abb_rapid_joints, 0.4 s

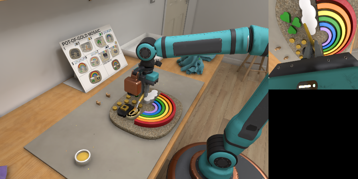R joints -34 -16 119 2 77 -72, 411 240 102, -1 2 -100, -96 -27 1, 10. Camera -124 783 645, 61 -55 -57, -65 -76 2
MoveAbsJ [-33.6,-16.2,119.0,1.5,76.9,-72.3], vmax, fine, tool0;
g_MoveTo 10.1;

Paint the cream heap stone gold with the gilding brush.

MoveAbsJ [-33.2,-16.3,119.0,1.0,77.2,-72.7], vmax, fine, tool0;
g_MoveTo 6.4;
